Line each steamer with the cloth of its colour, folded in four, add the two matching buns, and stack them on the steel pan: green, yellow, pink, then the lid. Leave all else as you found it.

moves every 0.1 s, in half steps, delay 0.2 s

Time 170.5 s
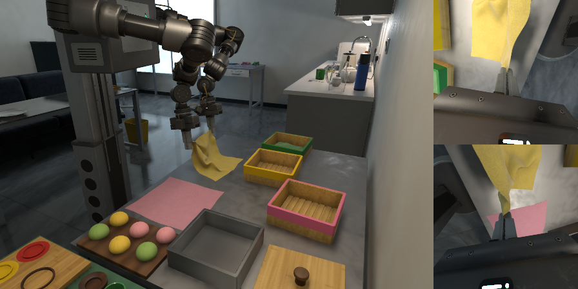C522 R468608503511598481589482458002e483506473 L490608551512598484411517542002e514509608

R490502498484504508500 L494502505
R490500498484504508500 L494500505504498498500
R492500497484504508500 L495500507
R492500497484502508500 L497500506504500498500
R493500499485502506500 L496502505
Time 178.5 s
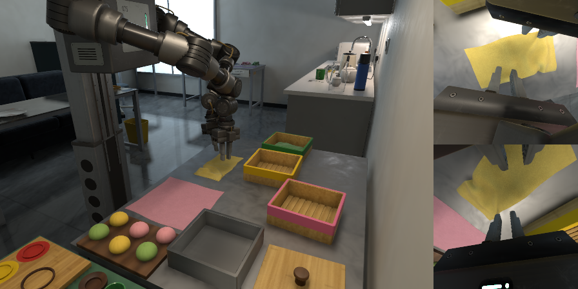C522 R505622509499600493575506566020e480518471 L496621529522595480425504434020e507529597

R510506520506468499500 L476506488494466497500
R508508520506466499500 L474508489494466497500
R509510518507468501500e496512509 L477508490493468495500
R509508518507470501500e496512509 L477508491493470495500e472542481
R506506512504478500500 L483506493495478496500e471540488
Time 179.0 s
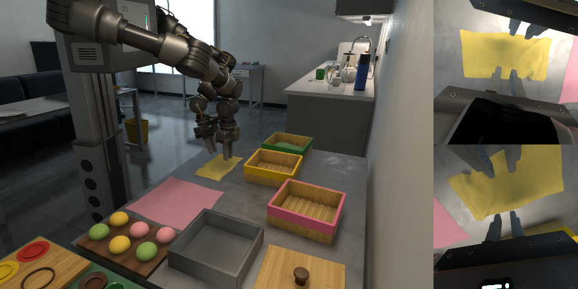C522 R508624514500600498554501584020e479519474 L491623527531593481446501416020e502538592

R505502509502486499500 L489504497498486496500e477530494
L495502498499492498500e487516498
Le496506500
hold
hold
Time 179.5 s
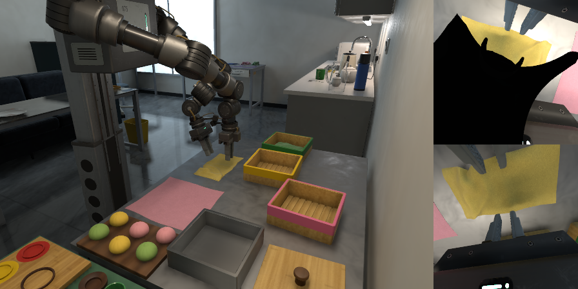C522 R509624516500600500544500590020e478520476 L488624526535592483457500410020e497544590

R500504500500498500540 L502504499500500500540
R501510502e494514501 L503508501e491512509
R502516504500498500500e490522507 L503516501500498500500e485518515
R503522501500498500500e488524511 L501524502e485516515
R504526503 L502526499500498500500e491510509
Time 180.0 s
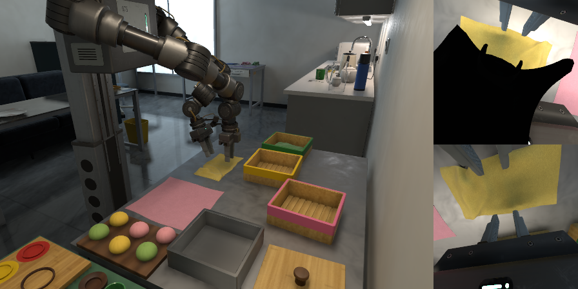C522 R509626516500600500543500590045e477523476 L489626526535592484458500409041e495547592

R502530504500496500500 L503528501
R502528504 L504526498500498500500
R501526502500498500500 L504524500
R501520502500498500500 L502518499500498500500
R501512502 L502512499
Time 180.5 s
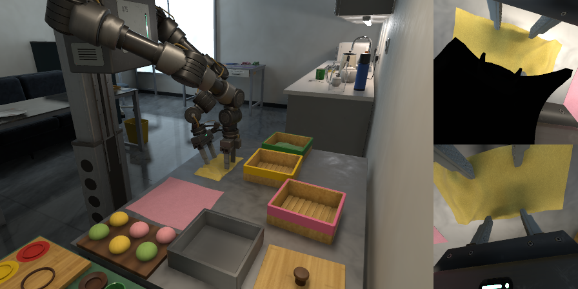C522 R510634517500600500540500592060e474528482 L490633526536592485459501409060e494548593

hold
hold
R502500499
hold
hold
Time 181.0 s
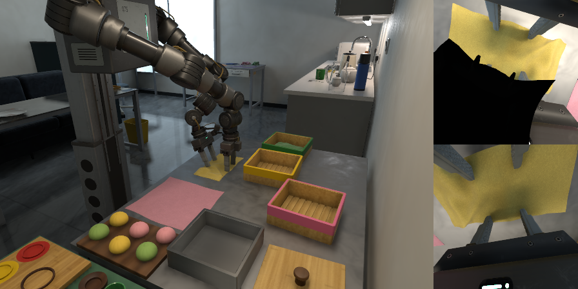C522 R510635517500600500540500592060e473529484 L490634525536592485460500408060e494549593

hold
R498502501 L500502500
R500504500 L500504500
R500504500 L498506501
R500504500 L498506501
R499506498
L500506500
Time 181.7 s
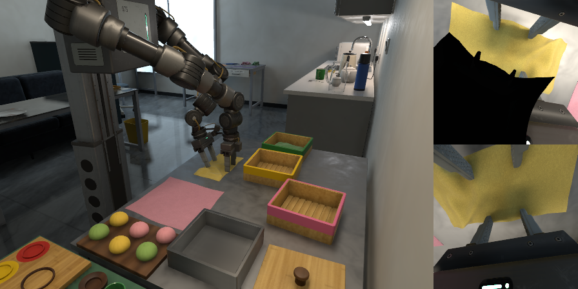C522 R510636517500600500540500592060e472530485 L490635525536592485460500408060e494549593

hold
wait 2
R500506500500500500490 L501504502500500500490
R500506500500500500490 L501504502500500500490
R499504498500500500490 L500504500501500502490
R499504498500500500490 L500506500501500502490
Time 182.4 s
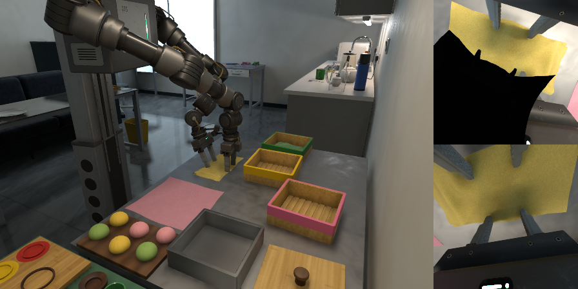C522 R510636517500600500540500592051e472530486 L490635525536592484460500408060e494548593

R499506498 L500506500500500500490
hold
L501504502
hold
hold
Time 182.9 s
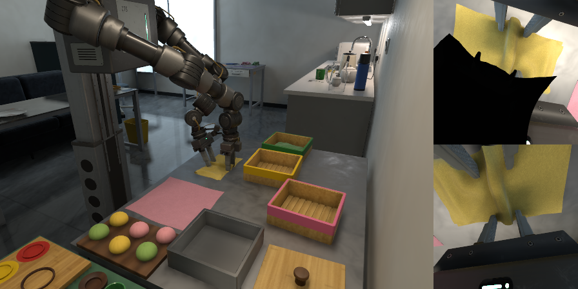C522 R510636517500600500540500592040e472530485 L490635525536592484460500408040e494548593

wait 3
R499504498
hold
L500506500
hold
R500506500
hold
hold
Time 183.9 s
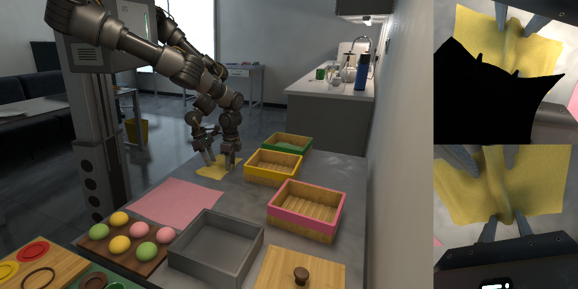C522 R510636517500600500540500592040e472530485 L490635525536592484460500408040e494548593

R499506498500500500490 L501506502501500502490
R499504498500500500490 L501504502501500502490
R499506498501500502490 L501504502502500499490
R500506500501500502490 L500506500502500499490
R500506500500500500490 L500506500500500500490
R499504498500500500497
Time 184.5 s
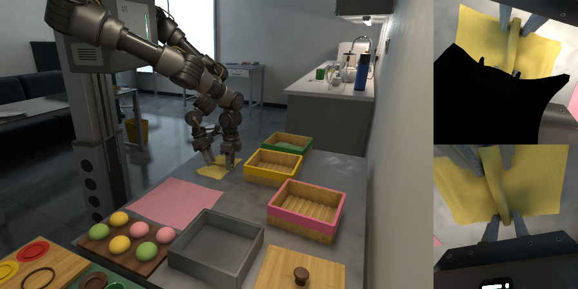C522 R510636517500600500540500592024e472530486 L490635525536592484460500408025e494549593

R499506498 L501504502501500502497
hold
hold
hold
R499506498500500500490 L501506502500500500491
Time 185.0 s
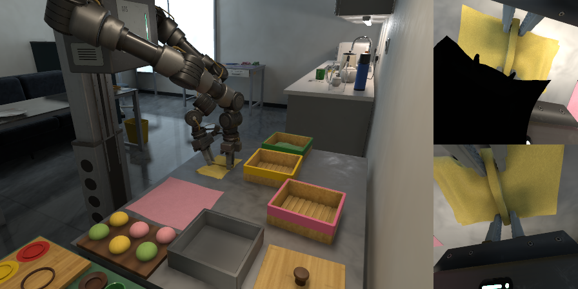C522 R510636517500600500540500592019e472530485 L490635525535592484460500408018e494549593

R499506498500500500490 L501506502500500500491
R500506500500500500493 L501504502502500499494
R500506500500500500493 L501504502502500499494
R499506498500500500493 L501506502501500502494
R499506498500500500494
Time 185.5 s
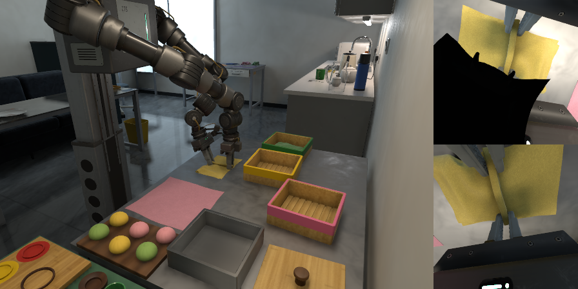C522 R510636517500600500540500592012e472530485 L490635525536592485460500408012e493549593

R499506498500500500494
R499506498500500500494
hold
L499504503
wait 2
R499504498
R499502498 L500500500
R499498498 L500496500
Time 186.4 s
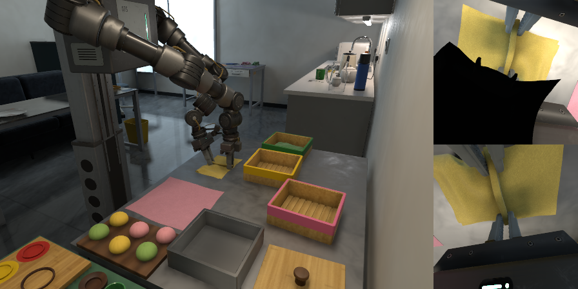C522 R510636517500600500540500592012e472530485 L490635525535592485460500408011e493549593

R500492500e500502491 L500492500
R502486499 L500488500
R499484498 L500484500
R499484498 L498484501
R502484499 L498484501
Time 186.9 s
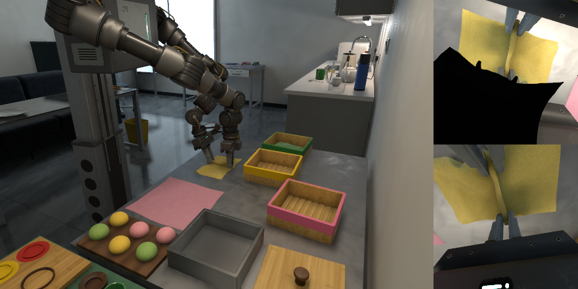C522 R510633517500600500539500592012e473529482 L490632525535592485460500408011e493549594

R502486499 L500488500
R500490500 L500490500
R500492500 L497492499
L497494499
hold
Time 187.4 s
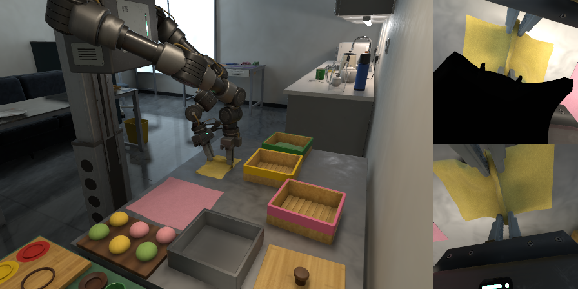C522 R510630517500600500539500592012e475527480 L490629525535592485460500408011e493549594

hold
R500498500
hold
hold
R500504500 L500502500
R500508500 L500506500
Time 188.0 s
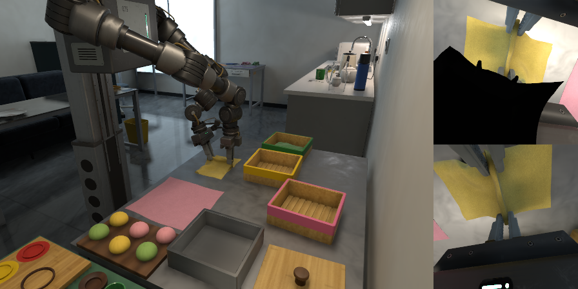C522 R510630517500600500540500592012e475527479 L490629525535592485460500408011e493549594

R500512500 L498512501499500498500
R500516500 L498516501
R499520498 L498520501
R499520498 L498520501
R500516500 L498514501
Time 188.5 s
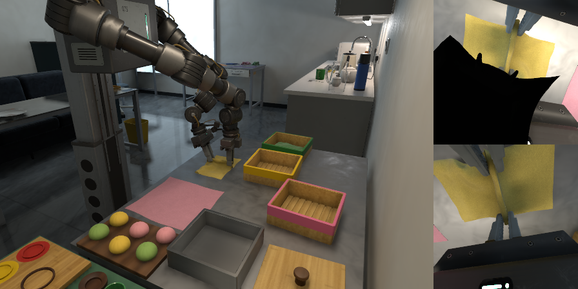C522 R510633517500600500540500592012e473529482 L490632525536592485460500408011e493549594

R500510500 L498508501
hold
hold
hold
L500502500
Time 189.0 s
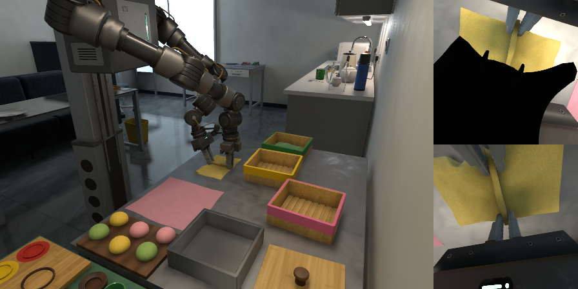C522 R509636517500600500539500592012e472530484 L490634525536592484460500408011e493549594

R500502500
hold
R500504500
L500502500
hold
L500502500
hold
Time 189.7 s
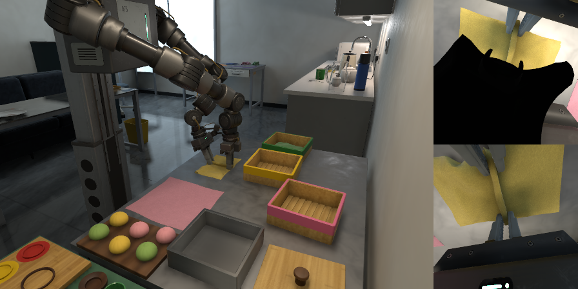C522 R509636517500600500540500592012e472531484 L490635525536592484460500408011e493549594

hold
R500502500500500500540 L500502500500500500540
R500502500500500500540 L500502500500500500540
R502502499500500500540 L500502500500500500540
R500502500500500500540 L500502500500500500540
L500500500
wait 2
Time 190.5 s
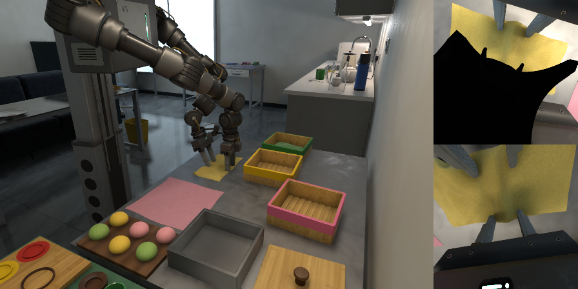C522 R510636517500600500540500592057e472531484 L489635525536592484460500408057e493549594

hold
hold
R500504500
L500502500
R500502500
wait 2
L500504500
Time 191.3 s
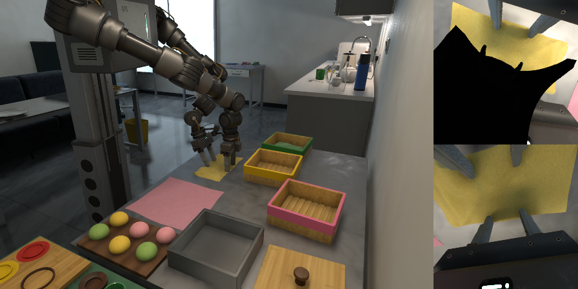C522 R510636517500600500540500592057e472531485 L489635525536592484460500408057e493549594

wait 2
R500500500 L502500499
R500498500 L502498499
R498494501 L502494499
R498492501 L500490500501498502500
R499492503 L501492502
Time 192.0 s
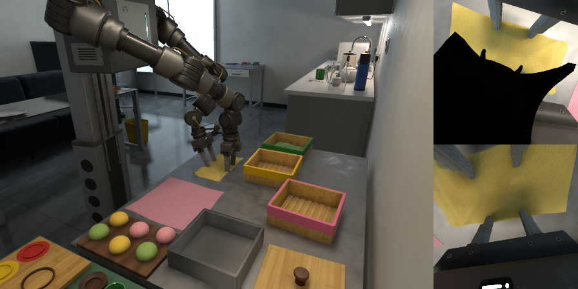C522 R510636517500600500539500592058e472530484 L490635525536592484460500408057e493549594

R499494507 L501494506
R500496509 L504496507
R501498506 L503498505
R502500504 L502500504
hold
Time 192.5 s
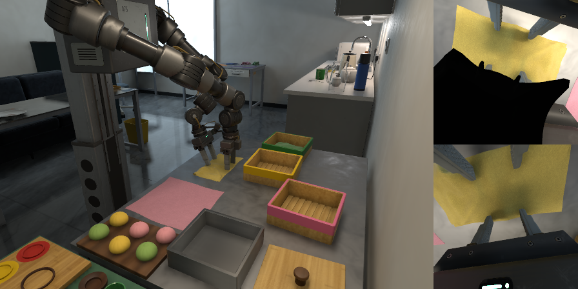C522 R510634518500600500540500592058e472529484 L490633526536592485461500408057e493550595

hold
hold
R500502500 L500502500
R500504500 L500504500
R500506500498502501500 L500506500
R499506498 L497506499499502498500
